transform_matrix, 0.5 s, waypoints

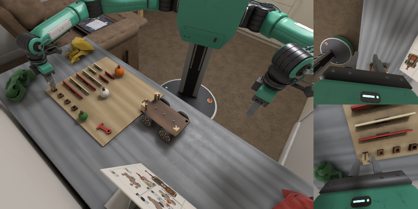R 678 -622 67, 0 0 -100, 36 93 1, 35. L 620 264 230, 1 -2 -100, 93 -37 1, 46. Camera 1125 46 724, -61 -17 -78, -34 94 6
right matrix: -0.934 0.357 0.004 0.678 0.357 0.934 0.004 -0.622 -0.002 0.006 -1.000 0.067; gripper: 0.035
left matrix: 0.369 0.930 0.007 0.620 0.929 -0.369 -0.019 0.264 -0.015 0.013 -1.000 0.230; gripper: 0.046

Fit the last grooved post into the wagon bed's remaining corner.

right matrix: -0.935 0.356 0.008 0.678 0.356 0.935 -0.008 -0.622 -0.011 -0.005 -1.000 0.055; gripper: 0.034
left matrix: 0.369 0.929 0.005 0.620 0.929 -0.369 -0.024 0.264 -0.021 0.014 -1.000 0.230
